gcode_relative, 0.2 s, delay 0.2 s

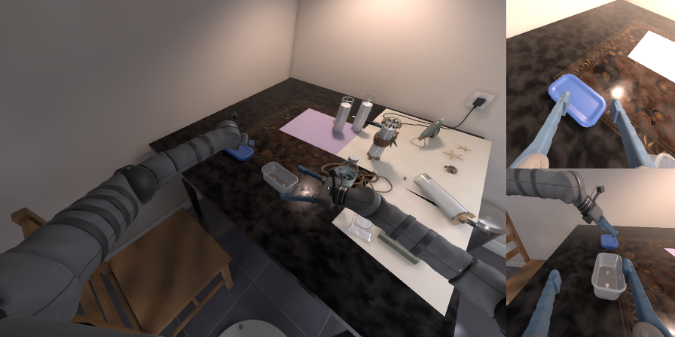R 591 -76 880, 48 82 -29, 87 -45 17, 124. L 834 156 859, 73 -5 -68, -7 -100 0, 83. Camera 101 10 1429, 70 9 -71, 12 -99 0

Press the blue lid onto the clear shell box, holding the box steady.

T1 G91 G1 X1.9 Y-10.7 Z-12.5 A1.2 B1.5 C-2.8 S124.0
T2 G91 G1 X0.0 Y-0.1 Z0.0 A0.1 B-0.2 C0.0 S45.2
